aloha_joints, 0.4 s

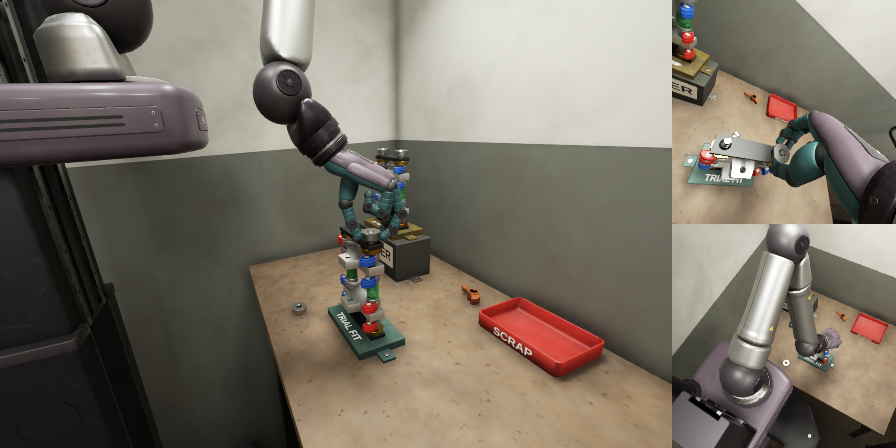R joints -2 54 -23 139 -15 -49 26, 373 -101 210, 0 0 -100, 95 -31 0, 25, tips 15 27 124, 24 67 125, 6 66 125, -10 43 56, -22 42 51. Torso joints 902. Base. Camera 165 -512 372, 33 89 -30, 93 -36 -6
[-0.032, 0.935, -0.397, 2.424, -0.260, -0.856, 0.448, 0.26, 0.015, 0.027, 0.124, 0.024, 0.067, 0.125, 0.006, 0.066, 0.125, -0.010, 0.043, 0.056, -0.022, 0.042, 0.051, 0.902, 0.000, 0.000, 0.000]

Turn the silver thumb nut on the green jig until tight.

[0.071, 0.950, -0.463, 2.365, -0.693, -0.948, 0.358, 0.36, 0.015, 0.022, 0.124, 0.024, 0.071, 0.126, 0.006, 0.072, 0.125, -0.011, 0.043, 0.055, -0.021, 0.041, 0.052, 0.902, 0.000, 0.000, 0.000]
